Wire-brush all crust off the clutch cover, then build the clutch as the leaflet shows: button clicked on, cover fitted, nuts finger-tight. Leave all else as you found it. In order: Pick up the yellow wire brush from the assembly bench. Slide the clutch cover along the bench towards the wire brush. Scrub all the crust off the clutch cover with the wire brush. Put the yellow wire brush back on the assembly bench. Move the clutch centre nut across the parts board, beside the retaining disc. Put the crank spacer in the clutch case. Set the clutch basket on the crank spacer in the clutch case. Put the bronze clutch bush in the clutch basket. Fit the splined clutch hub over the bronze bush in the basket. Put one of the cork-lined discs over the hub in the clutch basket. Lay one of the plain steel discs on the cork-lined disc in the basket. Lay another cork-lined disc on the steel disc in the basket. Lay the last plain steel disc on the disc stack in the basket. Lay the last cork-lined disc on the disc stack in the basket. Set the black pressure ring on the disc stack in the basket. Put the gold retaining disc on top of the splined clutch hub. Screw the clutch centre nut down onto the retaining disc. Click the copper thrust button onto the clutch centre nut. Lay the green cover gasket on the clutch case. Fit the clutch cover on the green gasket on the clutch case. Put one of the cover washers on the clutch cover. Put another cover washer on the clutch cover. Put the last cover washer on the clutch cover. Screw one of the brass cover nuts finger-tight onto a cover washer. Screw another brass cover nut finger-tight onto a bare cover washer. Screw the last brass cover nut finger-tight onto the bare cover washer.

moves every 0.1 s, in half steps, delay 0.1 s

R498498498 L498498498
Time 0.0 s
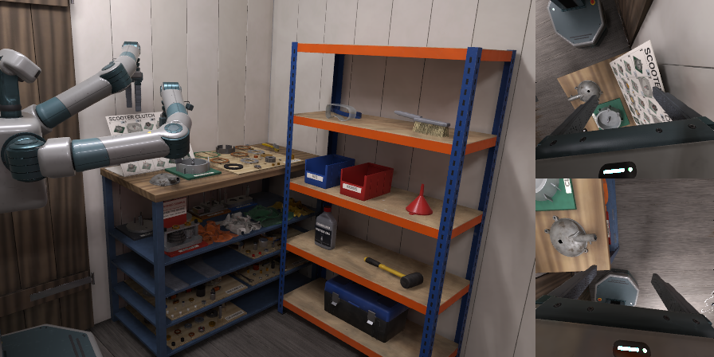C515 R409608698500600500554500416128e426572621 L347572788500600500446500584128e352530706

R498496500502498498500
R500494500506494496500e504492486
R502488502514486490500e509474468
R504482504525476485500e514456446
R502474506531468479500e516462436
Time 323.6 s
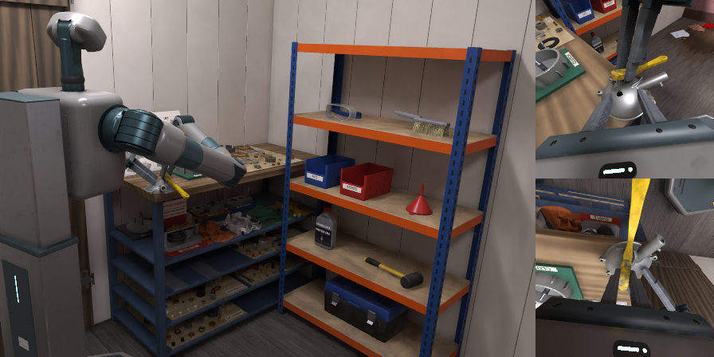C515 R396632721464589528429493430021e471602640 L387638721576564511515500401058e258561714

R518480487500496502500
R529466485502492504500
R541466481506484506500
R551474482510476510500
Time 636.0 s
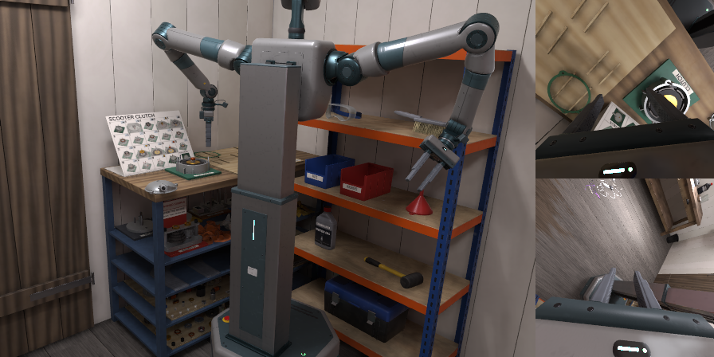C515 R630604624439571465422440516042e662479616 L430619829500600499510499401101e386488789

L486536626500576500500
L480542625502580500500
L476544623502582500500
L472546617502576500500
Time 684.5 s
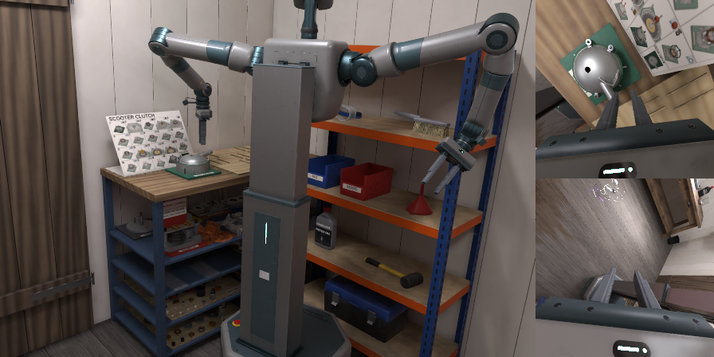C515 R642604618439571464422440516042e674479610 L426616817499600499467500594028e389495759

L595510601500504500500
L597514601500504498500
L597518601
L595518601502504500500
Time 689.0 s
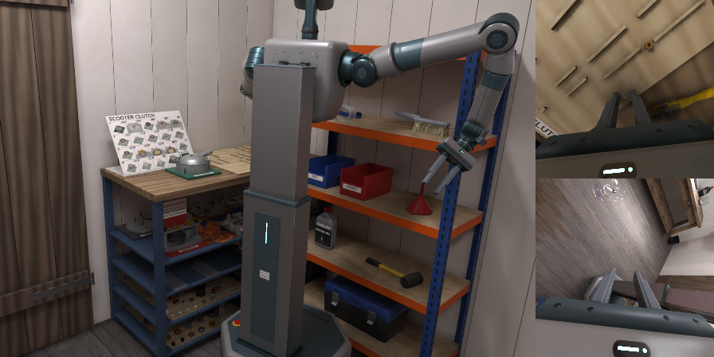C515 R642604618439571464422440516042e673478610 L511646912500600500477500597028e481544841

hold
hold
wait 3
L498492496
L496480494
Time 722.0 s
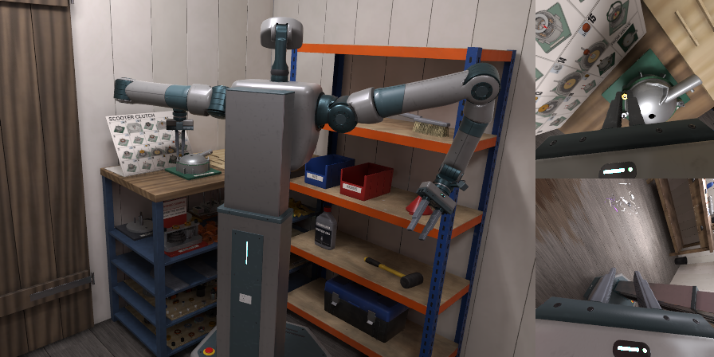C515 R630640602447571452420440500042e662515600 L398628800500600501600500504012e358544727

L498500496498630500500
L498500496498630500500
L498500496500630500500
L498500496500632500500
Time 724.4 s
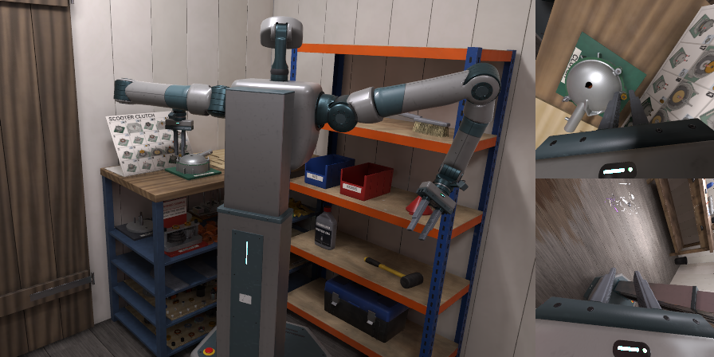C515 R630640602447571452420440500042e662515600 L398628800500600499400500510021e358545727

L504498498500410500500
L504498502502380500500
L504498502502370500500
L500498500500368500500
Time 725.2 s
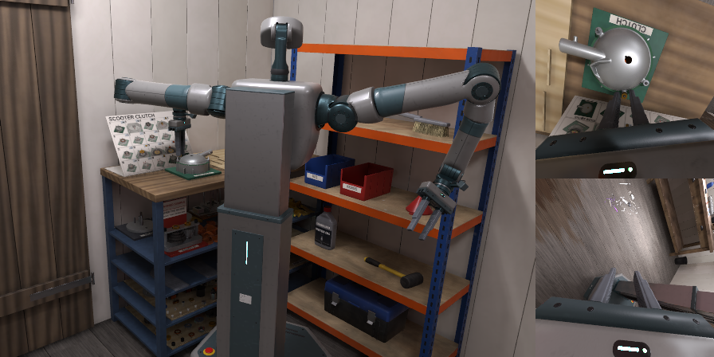C515 R630640602447571452420440500042e662515600 L398628800500600499472499404021e358544727

L500498500500370500500
L500498500500370500500
L500498500502368500500
L498498498502368500500
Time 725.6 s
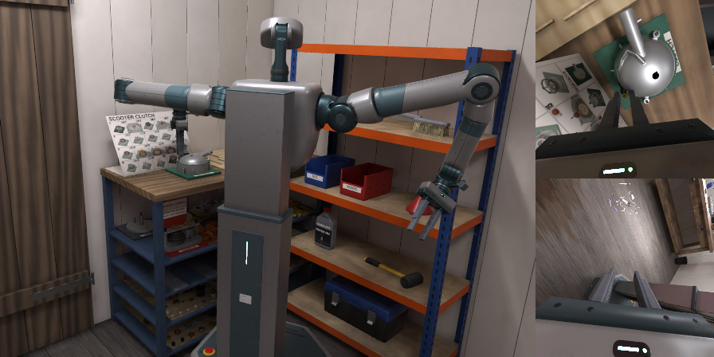C515 R630640602447571452420440500042e662515600 L398628800500600500552499415021e358545727

L498500498500368500500
L500498498500370500500e498504500
L500498498500370500500
L500498498500370500500
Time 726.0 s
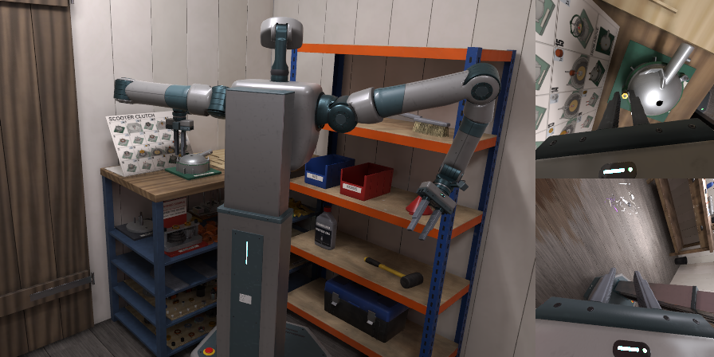C515 R630640602447571452420440500042e662515600 L398628800500600500598500481021e358544727

L498500498500368500500
L498500498500368500500
L498498498500368500500
L500498498500368500500
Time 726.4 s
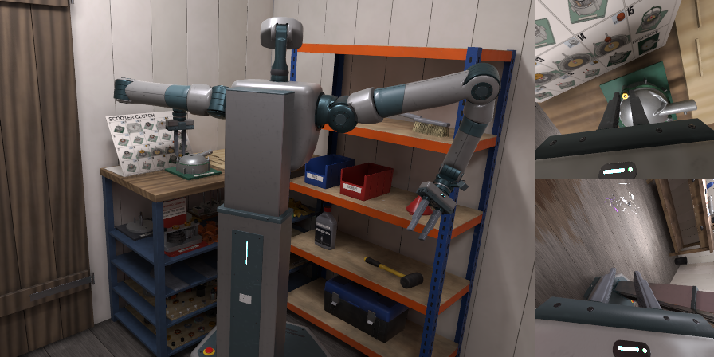C515 R630640602447571452420440500042e662515600 L398628800500600500580500560021e358544727

L500498498500368500500e498506502
L500498498500370502500
L500498498500370502500
L500498498500372500500
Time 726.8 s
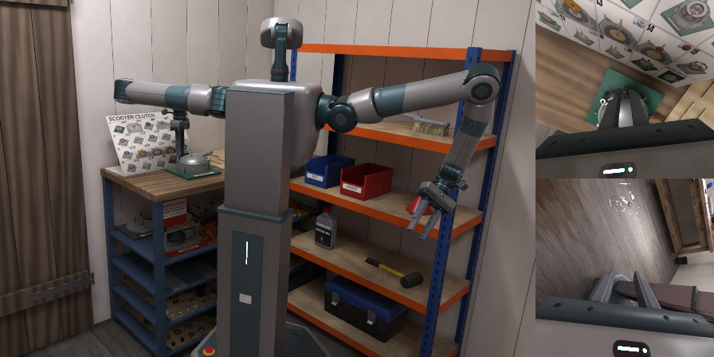C515 R630640602447571452420440500042e662515600 L398628800500600500510500599021e358545727

L500500498500406500500
L498500498500450500479
hold
hold
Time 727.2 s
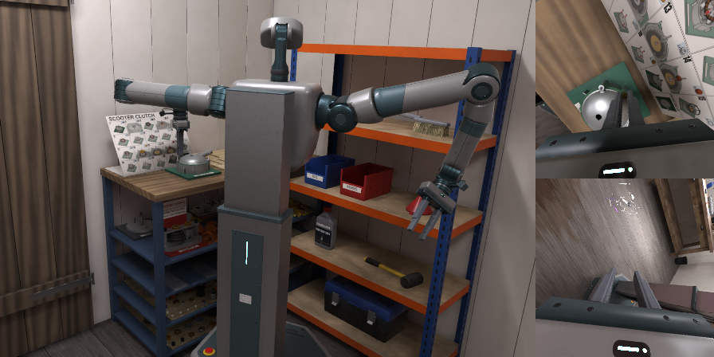C515 R630640602447571452420440500042e662515600 L398628800499600500459500591013e358545727

hold
L498500498500504500500
L498500498500538500500
L498500498500582500500
L498500498500616500500
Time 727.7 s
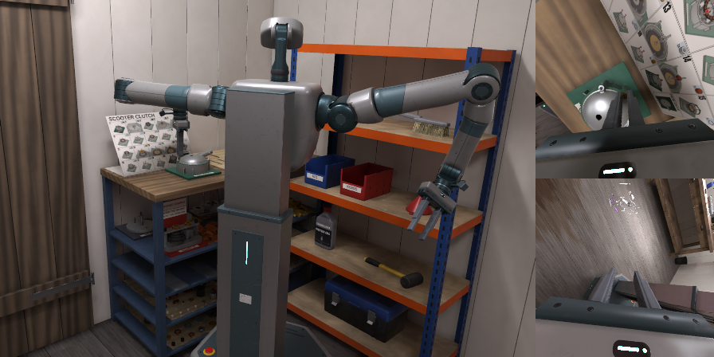C515 R630640602447571452420440500042e662515600 L398628800499600500465500594012e358545727

L498500498500628500500
Re502500500 L500500498500630500500e498506498
L500500498500630500500
L500500498500632500500
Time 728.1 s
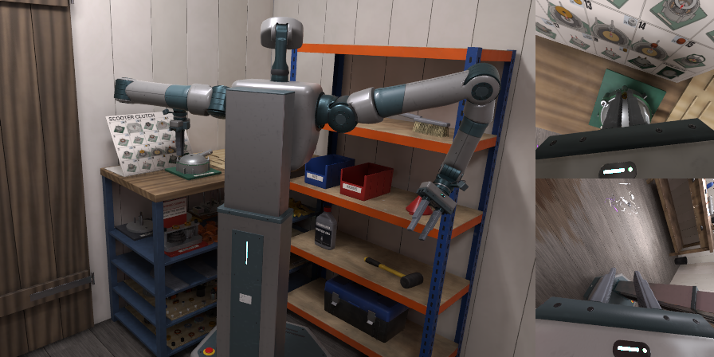C515 R630640602447570452420440500042e662515600 L398628800500600500539500592012e358545727

L500500496500632500500
L500500496500632500500
L500500496500632500500
L498500496500632500500
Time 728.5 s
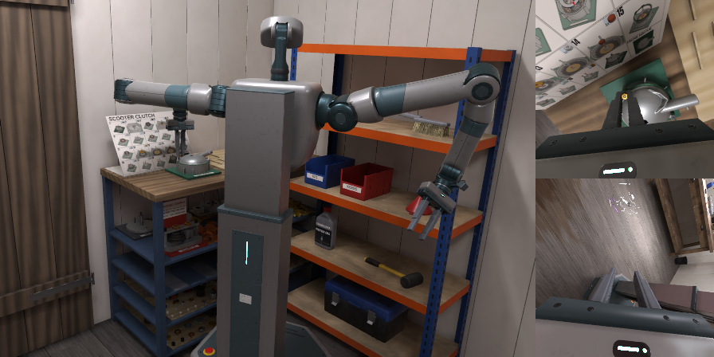C515 R630640602447571452420440500042e662515600 L398628800500600501594500533012e358545727

L498500496500632500500
L498500496498630500500
L498500496498630500500e498506502
L498500496500632500500
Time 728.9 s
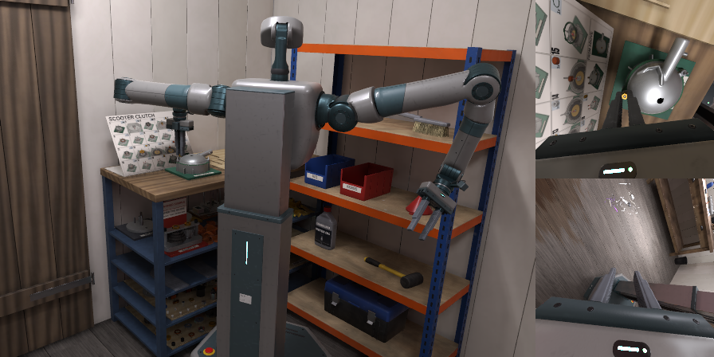C515 R630640602447571452420440500042e662515600 L398628800500600501588500453012e358544726

L498500496500632500500
L498500496500632500500
L498500496500630502500
L498502496500632502500
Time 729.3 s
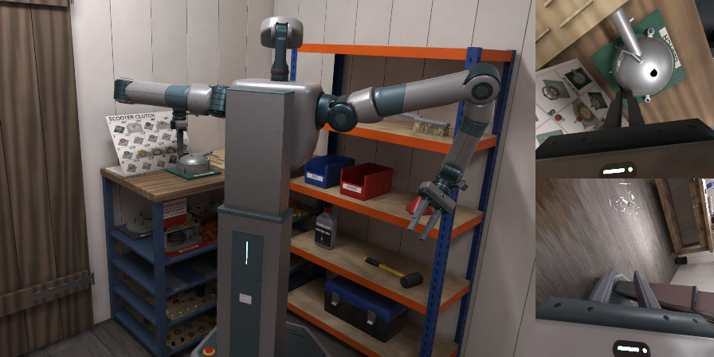C515 R630640602447571452420440500042e662515600 L398628800501600500524500403012e358545726

L498502496500632502500
L498502496498632500500
L498500496498630500500e498504502
L498500496498630500500
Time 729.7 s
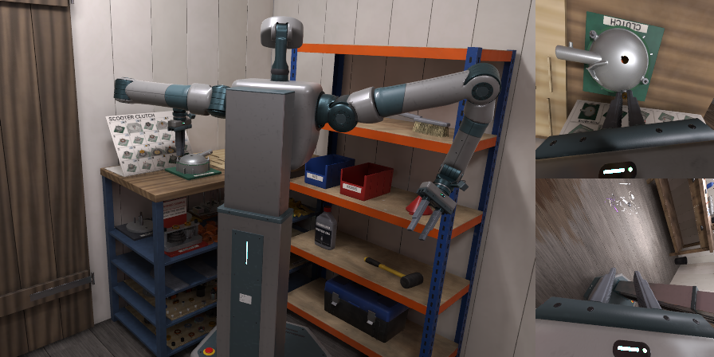C515 R630640602447571452420440500042e662515600 L398628800500600500445500417012e358544727

L498500496500632502500
L498500496500632500500
L498500498500602500500
L498500498500558500500
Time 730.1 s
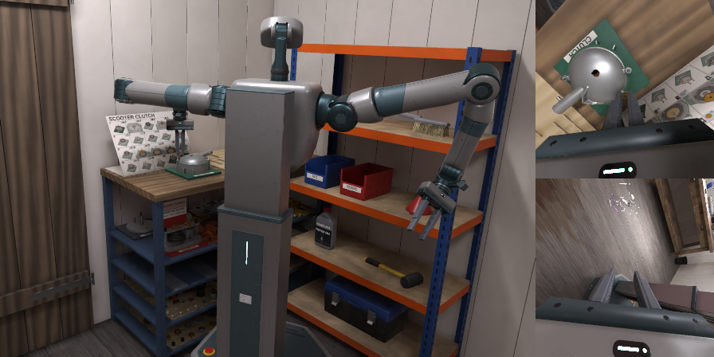C515 R630640602447571452420440500042e662515600 L398628800500600500401500485012e358544727

hold
hold
hold
L498500498500500500515
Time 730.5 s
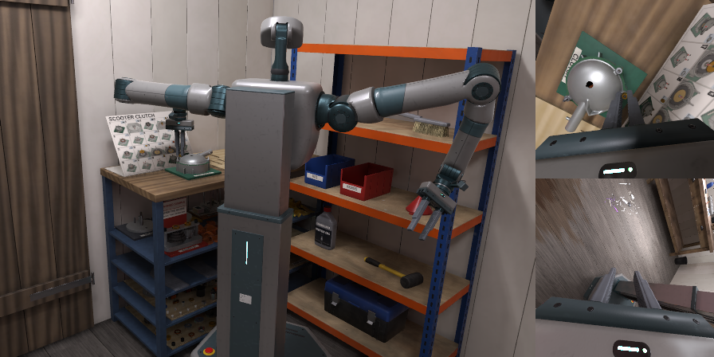C515 R630640602447571452420440500042e662515600 L398628800500600500401500510012e358544727

L498500498500500500509
hold
L504500498500470500500
L504498498500426500500
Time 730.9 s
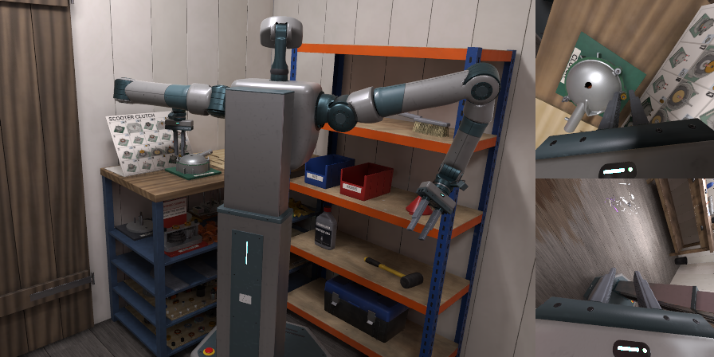C515 R630640602448571452420440500042e662515600 L398628800500600500401500510021e358544727

L504498500500388500500e498506502
L504500502500372500500
L502500502500368500500
L500498500502368500500
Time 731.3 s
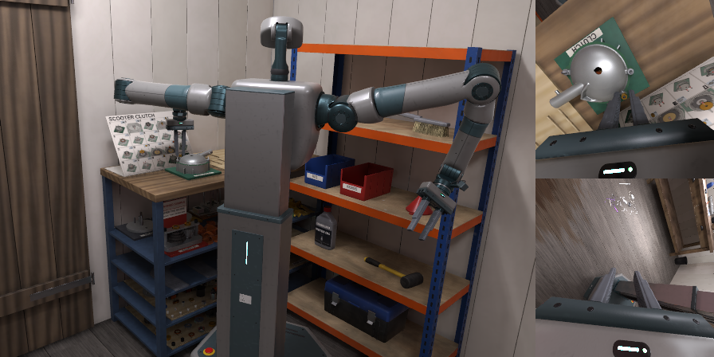C515 R630640602447571452420440500042e662515600 L398628800500600499411500454021e358545727

L500496498502368500500
L498498496502368500500
L500498498500368500500
L500498500500368500500
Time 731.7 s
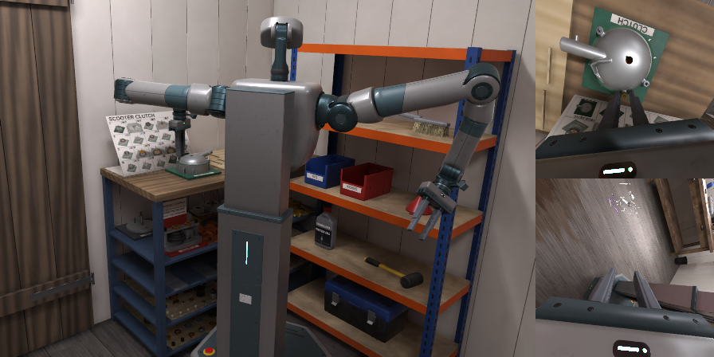C515 R630640602447571452420440500042e662515600 L398628800500600500474500403021e358544727

L500498500500368500500e498506500
L498500498500370500500
L500498498502370500500
L502500500502368500500
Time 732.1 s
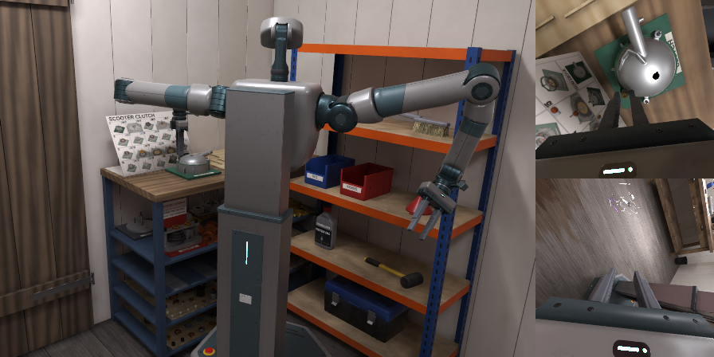C515 R630640602447571452420440500042e662515600 L398628800500600499554500416021e358545727

L500500500502368500500
L498500500500368500500
L498498498500368500500
L500500498500368500500
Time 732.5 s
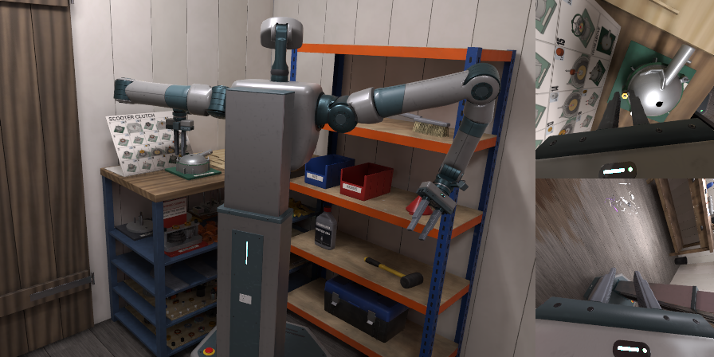C515 R630640602447571452420440500042e662515600 L398628800500600500599500483021e358544727

L500500500502370500500e498504500
L500500498502370500500
L498498498500368500500
L498498496500368500500
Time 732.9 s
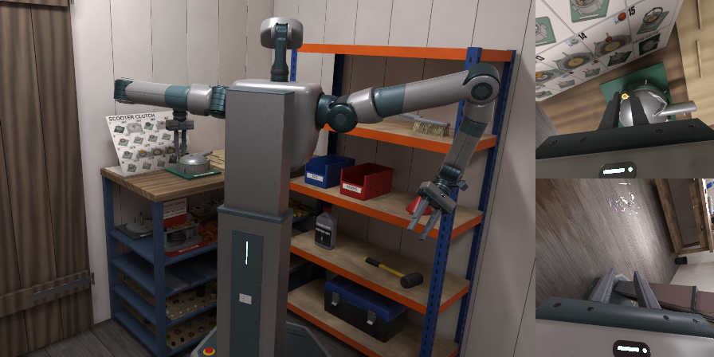C515 R630640603447571452420440500042e662515600 L398628800500600501579500561021e358545727

L498498498500368500500
L500498498500370500500
L500498498500368500500
Re502500500 L500498498500390500500e500506502
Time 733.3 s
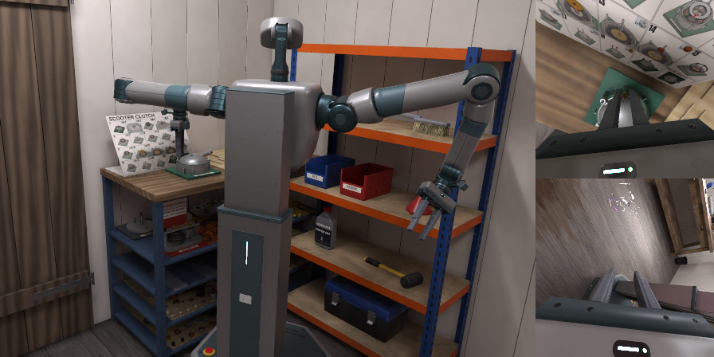C515 R630640602447571452420440500042e662515600 L398628800500600500508500600021e358544727

L500500498500432500500
L500500498500474500479
L500502498500494500500
hold
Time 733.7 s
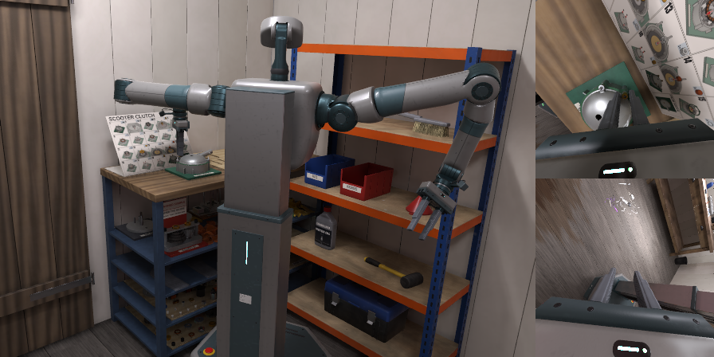C515 R630640602447571452420440500042e662515600 L398628800500600500459500591019e358545727

L500500498
L500500498500522500500
L500502498500566500500
L500502498500604500500
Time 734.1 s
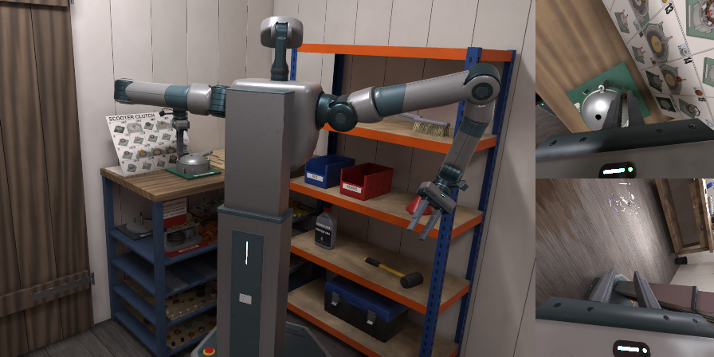C515 R630640602447571452420440500042e662515600 L398628800499600500461500592012e358545727

L500502498500626500500
L500502498500632500500
L500502498500632500500
L500502496500632500500
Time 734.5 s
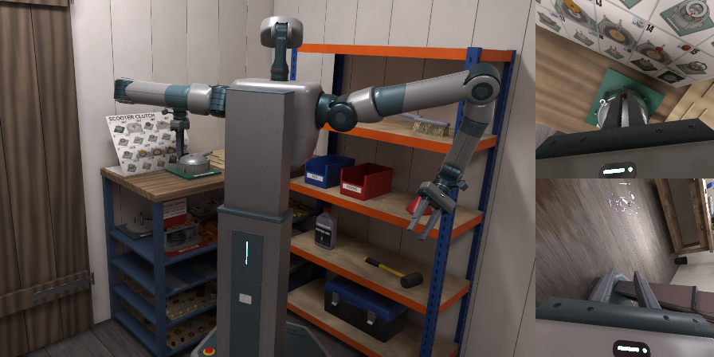C515 R630640602447571452420440500042e662515600 L398628800499600500531500595012e358545727

L500502496500634500500e498502498
L500502496500634500500
L500502496498634500500
L500502496498632500500
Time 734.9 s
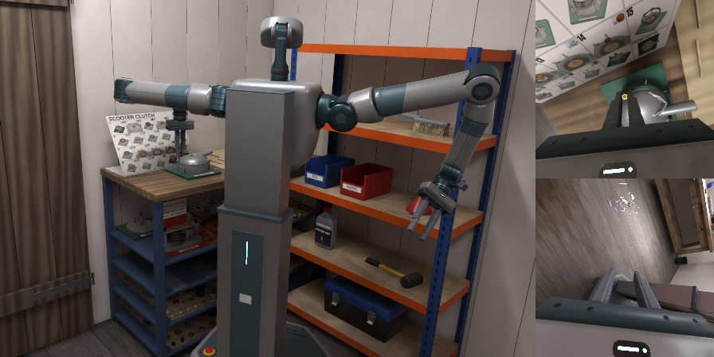C515 R630640602447571452420440500042e662515600 L398628800500600501591500542012e358545727

L500502496498632500500
L500502496500632500500
L498502496500634500500e498506500
L498502496500634500500
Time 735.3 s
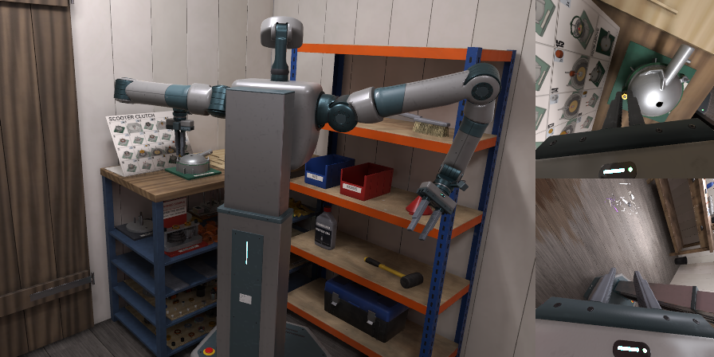C515 R630640602447571452420440500042e662515600 L398628800500600501592500462012e358544727

L498502496498634500500
L498502496498632500500
L498502496500632500500
L496502496500632500500
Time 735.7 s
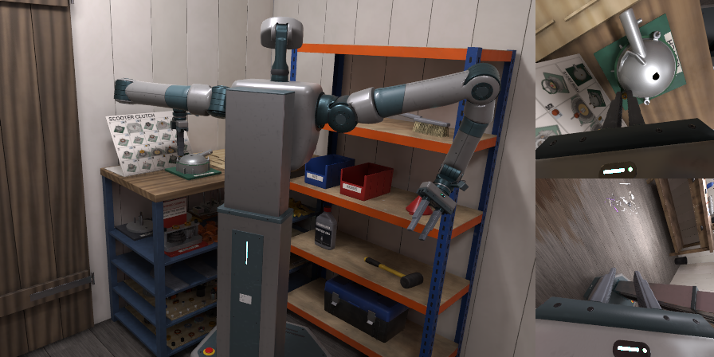C515 R630640602447571452420440500042e662515600 L399628800501600500534500406012e358545727

L496502496500632500500
L496502496500632502500
L496502496500634502500
Re500500498 L496502498500634502500e500506502
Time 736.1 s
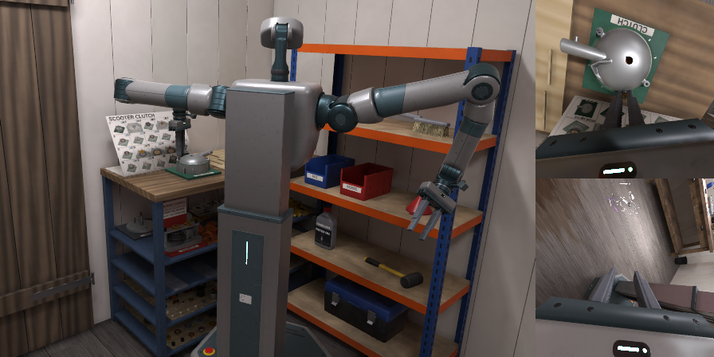C515 R630640602447571452420440500042e662515600 L399628800501600500454500411012e358544727

L496502498500634500500
L498502498500612500500
L498502498500570500500
hold
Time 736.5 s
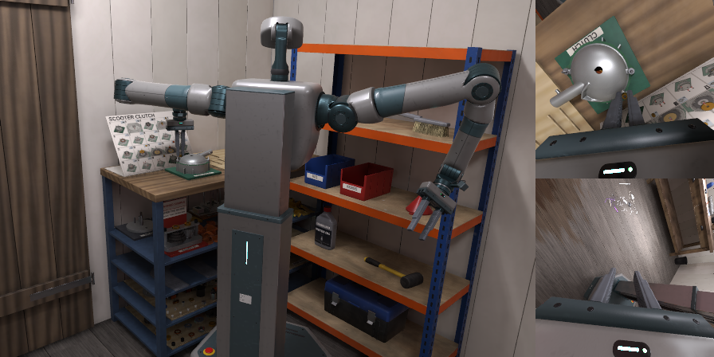C515 R630640602447571452420440500042e662515600 L398628800501600500404501471013e358545727

hold
hold
hold
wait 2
L498502498500502502514
